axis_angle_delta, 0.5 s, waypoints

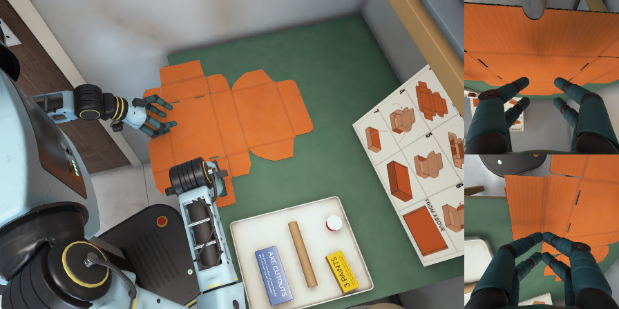R 341 -76 80, 26 21 -94, 23 93 28, 0, tips 18 -5 130, 19 8 130, -19 7 130, -19 -7 130. L 329 166 71, 69 -20 -70, 28 96 0, 37, tips 18 26 131, 19 -27 131, -19 -27 131, -19 28 131. Base. Camera 240 -383 901, 20 38 -90, 84 -54 -4

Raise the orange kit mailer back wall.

right position: 3.2 -1.4 -0.1; rotation: 0.74 0.60 -0.31 24.4; thumb: 0.0 0.2 -0.1; index: 0.0 -0.3 -0.2; middle: 0.0 -0.3 -0.2; ring: 0.0 0.3 -0.2
left position: -0.2 -2.7 -4.2; rotation: -0.16 -0.74 -0.65 4.1; gripper: 3.6; thumb: 0.0 0.0 0.0; index: 0.0 0.1 0.0; middle: 0.0 0.1 0.0; ring: 0.0 -0.1 0.0
base: 0.0 0.0 0.0
